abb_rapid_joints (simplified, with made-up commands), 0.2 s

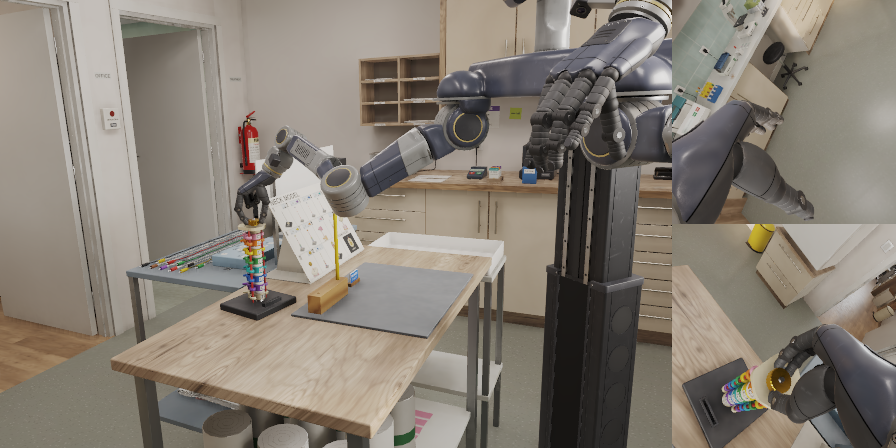R joints 19 66 62 73 -28 -84 -50, 475 -604 255, 0 1 -100, 88 -47 -1, 24, tips 14 27 124, 24 67 125, 6 66 125, -10 41 58, -21 40 53. L joints 90 93 -40 107 96 -102 19, 364 379 499, 0 0 -100, -100 0 0, 96, tips 15 12 123, 21 -106 124, 4 -106 125, -13 -107 122, -28 -104 102. Torso joints 737. Base. Camera 831 805 565, -38 -90 -23, -92 40 -4
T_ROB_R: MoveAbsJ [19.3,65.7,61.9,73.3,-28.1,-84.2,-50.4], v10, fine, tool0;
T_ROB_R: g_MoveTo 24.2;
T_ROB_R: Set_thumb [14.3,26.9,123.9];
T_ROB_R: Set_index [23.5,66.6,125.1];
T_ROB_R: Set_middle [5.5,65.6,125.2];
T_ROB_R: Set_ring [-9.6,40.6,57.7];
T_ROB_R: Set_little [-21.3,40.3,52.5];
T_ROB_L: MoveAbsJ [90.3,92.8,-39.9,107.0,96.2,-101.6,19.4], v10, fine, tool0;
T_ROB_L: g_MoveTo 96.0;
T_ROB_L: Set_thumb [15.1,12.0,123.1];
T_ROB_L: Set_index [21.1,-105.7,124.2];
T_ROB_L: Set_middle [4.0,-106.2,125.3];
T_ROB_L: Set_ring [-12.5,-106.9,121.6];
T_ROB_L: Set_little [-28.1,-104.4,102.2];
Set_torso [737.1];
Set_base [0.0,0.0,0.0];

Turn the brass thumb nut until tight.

T_ROB_R: MoveAbsJ [11.5,64.5,61.8,77.1,-42.9,-74.6,-23.3], v200, fine, tool0;
T_ROB_R: g_MoveTo 9.6;
T_ROB_R: Set_thumb [16.6,45.4,118.4];
T_ROB_R: Set_index [22.3,57.4,122.7];
T_ROB_R: Set_middle [6.2,56.7,121.6];
T_ROB_R: Set_ring [-9.7,40.8,57.5];
T_ROB_R: Set_little [-21.3,41.0,51.4];
T_ROB_L: MoveAbsJ [90.3,93.0,-39.7,106.8,96.4,-101.7,19.4], v10, fine, tool0;
Set_torso [735.3];
